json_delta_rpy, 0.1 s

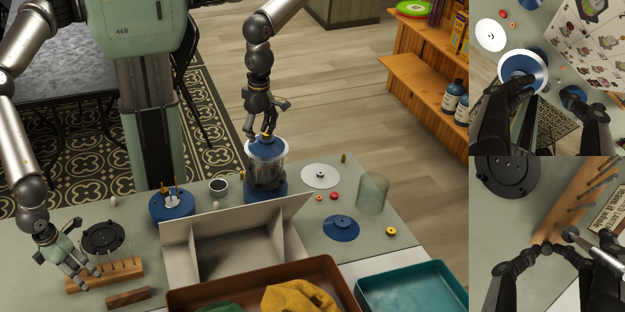R 591 -314 80, -9 15 -98, 77 64 3, 17, tips 0 -18 144, 23 87 141, 0 16 146, -23 87 141. L 452 272 322, 1 -1 -100, 63 -78 1, 40, tips 0 30 145, 23 -27 147, 0 -28 146, -23 -101 131. Base. Camera 1524 -75 1146, -75 19 -63, 26 96 -2

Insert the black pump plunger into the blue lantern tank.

{"right": {"position": {"x": -1.8, "y": 0.8, "z": 22.8}, "rotation": {"roll": 0.0, "pitch": 0.0, "yaw": 1.0}, "grip": 0.01, "index": {"index_x": 0.0, "index_y": -2.2, "index_z": 1.5}, "ring": {"ring_x": 0.0, "ring_y": -2.2, "ring_z": 1.5}}, "left": {"grip": 0.31}}
